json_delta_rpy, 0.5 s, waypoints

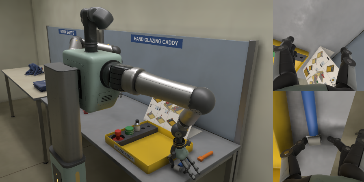R 341 -365 18, 12 1 -99, 15 -99 0, 56, tips 0 -40 145, 23 103 129, 0 33 146, -23 100 132. L 487 346 240, 17 0 -98, 86 49 15, 126, tips 0 76 145, 23 -74 147, 0 -74 147, -23 -74 147. Base. Camera -500 -1022 772, 61 74 -30, 77 -63 1

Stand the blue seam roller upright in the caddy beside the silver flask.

{"right": {"position": {"x": 0.9, "y": -0.4, "z": -0.9}, "rotation": {"roll": 0.1, "pitch": 0.0, "yaw": 0.0}, "grip": 0.13, "thumb": {"thumb_x": 0.0, "thumb_y": 8.0, "thumb_z": 0.4}, "index": {"index_x": 0.0, "index_y": 0.5, "index_z": 0.5}, "middle": {"middle_x": 0.0, "middle_y": -1.9, "middle_z": 0.0}, "ring": {"ring_x": 0.0, "ring_y": 3.5, "ring_z": -3.3}}, "left": {"position": {"x": 0.4, "y": 0.5, "z": -0.2}, "rotation": {"roll": -0.4, "pitch": 0.2, "yaw": 0.0}}, "base": {"forward": -0.1, "left": 0.0, "turn_left": 0.0}}
